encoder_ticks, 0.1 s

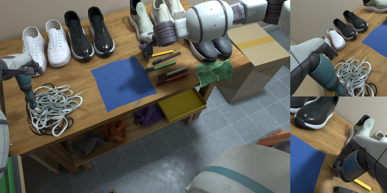R joints 106 43 -94 108 35 -78 91, 772 -138 784, 5 -1 -100, 96 -28 5, 6, tips 22 44 153, 30 71 154, 6 71 154. L joints 72 61 -26 109 70 -78 6, 729 370 964, 0 1 -100, -90 43 1, 119, tips 22 14 152, 30 -130 154, 6 -130 154. Torso joints 380. Base. Camera 196 320 1495, 44 -35 -83, -60 -80 1
3258,2534,980,3282,2441,1155,3085,6,22,44,153,30,71,154,6,71,154,2872,2740,1753,3283,2842,1166,2114,119,22,14,152,30,-130,154,6,-130,154,380,0,0,2048

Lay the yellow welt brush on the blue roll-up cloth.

3261,2535,983,3285,2445,1151,3083,0,23,57,149,30,63,152,6,66,152,2871,2740,1753,3283,2843,1166,2114,119,22,14,152,30,-130,154,6,-130,154,380,0,0,2048
